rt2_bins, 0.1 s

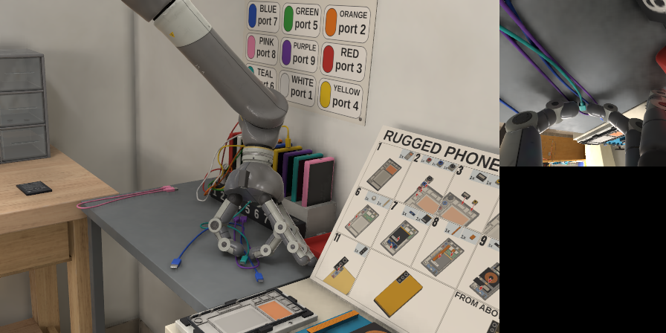R 541 -279 10, -41 -18 -90, 21 -97 10, 12, tips 0 -18 158, 30 119 162, 0 17 160, -30 119 162. Base. Camera -263 -810 473, 80 53 -29, 56 -83 4

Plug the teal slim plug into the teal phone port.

0 128 128 127 128 128 128 234 128 128 128 128 128 128 128 128 128 128 129 127 128 128 128
